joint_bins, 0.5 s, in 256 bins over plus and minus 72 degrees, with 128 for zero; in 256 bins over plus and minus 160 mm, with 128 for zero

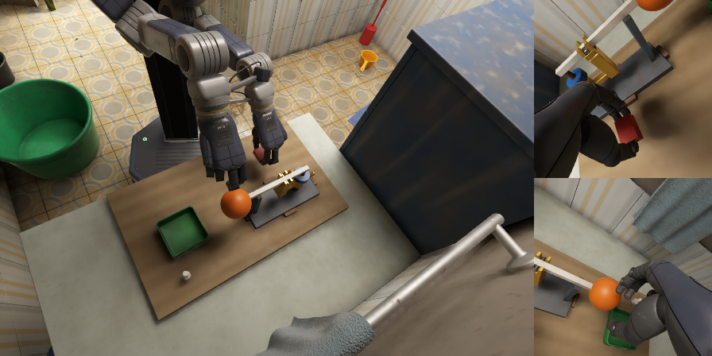R joints -63 52 31 68 -36 -78 14, 510 177 230, 0 -1 -100, 96 28 0, 38, tips 15 21 124, 24 73 125, 6 73 125, -10 40 66, -21 39 60. L joints 75 -27 -44 115 -11 -59 -13, 375 282 73, -1 0 -100, -91 -42 1, 35, tips 15 -20 124, 23 -70 126, 6 -70 125, -10 -43 56, -22 -42 51. Torso joints 637. Base. Camera 805 140 783, -44 18 -88, 11 98 15

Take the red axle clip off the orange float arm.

133 142 122 84 128 152 137 100 128 128 128 128 128 128 128 128 128 128 128 128 128 128 128 126 127 134 118 131 140 126 52 128 128 128 128 128 128 128 128 128 128 128 128 128 128 128 127 128 128 128
